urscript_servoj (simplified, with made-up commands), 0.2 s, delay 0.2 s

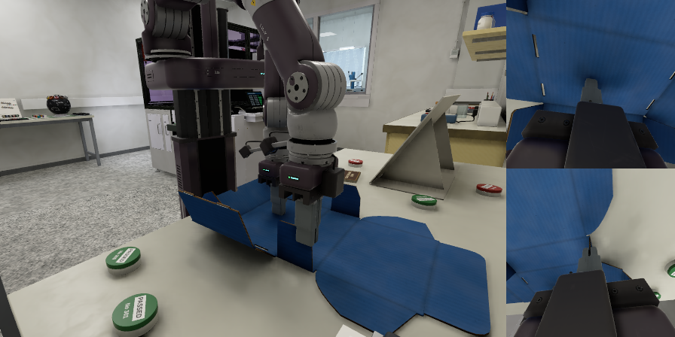R joints -1 74 18 51 0 37 -13, 563 -180 65, 0 0 -100, 25 -97 0, 2. L joints -40 80 3 82 -1 15 54, 386 -81 17, 0 1 -100, 24 -97 -1, 0. Torso joints 839. Base. Camera 809 -464 283, -77 57 -28, 59 80 -2
right: servoj([-0.0207, 1.2940, 0.3131, 0.8859, -0.0064, 0.6482, -0.2291])
right: rq_move(249)
left: servoj([-0.6944, 1.3999, 0.0492, 1.4292, -0.0144, 0.2667, 0.9456])
left: rq_move(255)
set_torso([0.839])
set_base([0.000, 0.000, 0.0000])

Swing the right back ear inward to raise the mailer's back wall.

right: servoj([-0.0092, 1.1863, 0.3794, 0.9959, -0.0022, 0.5761, -0.2434])
right: rq_move(247)
left: servoj([-0.6947, 1.4278, 0.0489, 1.4022, -0.0140, 0.2665, 0.9454])
